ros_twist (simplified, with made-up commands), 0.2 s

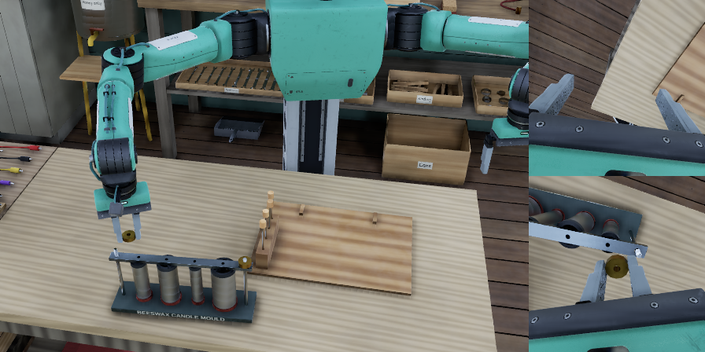R 712 -525 983, 0 0 -100, 20 -98 0, 28. L 622 356 1048, 0 0 -100, 0 -100 0, 110. Camera 1808 -307 1923, -81 6 -59, 8 100 -1

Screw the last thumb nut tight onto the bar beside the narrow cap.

right_twist: {linear: {x: -0.005, y: -0.128, z: -0.014}, angular: {x: 0.03, y: 0.01, z: 0.32}}
right_gripper: {position: 0.000}
left_twist: {linear: {x: 0.000, y: 0.000, z: 0.000}, angular: {x: 0.00, y: 0.00, z: 0.00}}
left_gripper: {position: 0.110}
